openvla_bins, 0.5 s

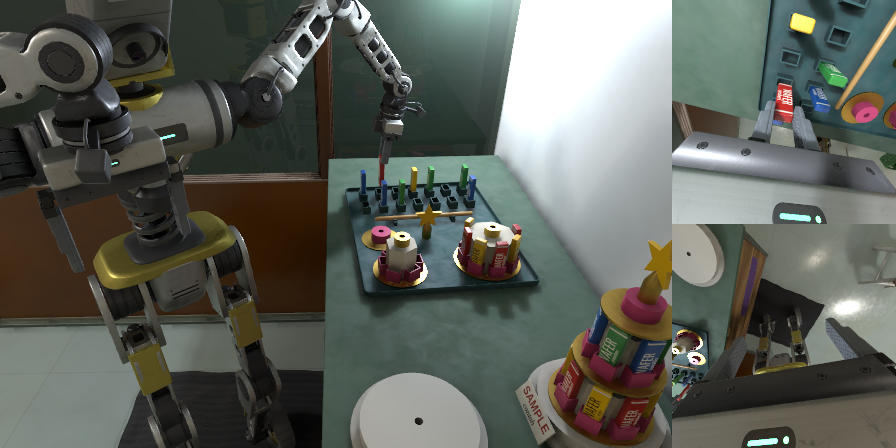R -237 19 536, 2 84 55, -82 33 -47, 110. L 135 -190 1313, -12 84 54, 8 55 -83, 26. Base. Camera 1525, -2 -84 -55

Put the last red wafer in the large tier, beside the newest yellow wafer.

128 128 128 128 128 128 255 153 105 77 128 76 93 55 128 128 128
